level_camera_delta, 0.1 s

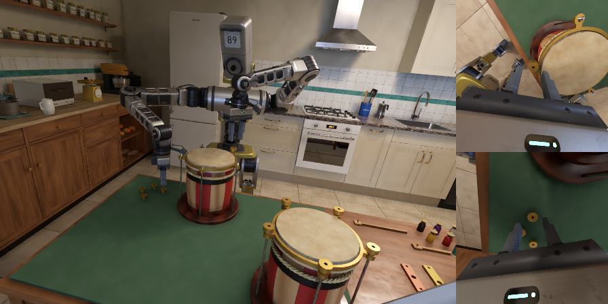R -235 500 911, 0 100 0, 31 0 -95, 42. L 55 285 912, 0 100 0, -80 0 -60, 39. Base. Camera 572, 3 36 93, 100 -8 0

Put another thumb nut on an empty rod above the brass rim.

R500500500 L495515500500489500500
